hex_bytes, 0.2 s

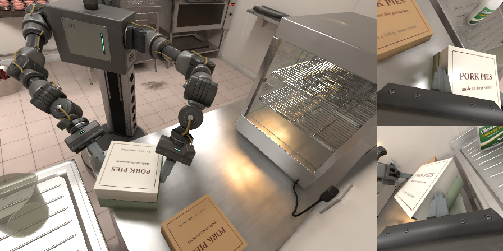R -195 548 383, 70 35 -62, -71 32 -62, 0. L -2 541 330, -31 80 -52, -95 -26 16, 0. Camera 1536, 10 68 72, 99 -14 0

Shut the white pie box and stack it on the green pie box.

7FC82B7C7800800800FFF7FC7BC7E6800800800FFF
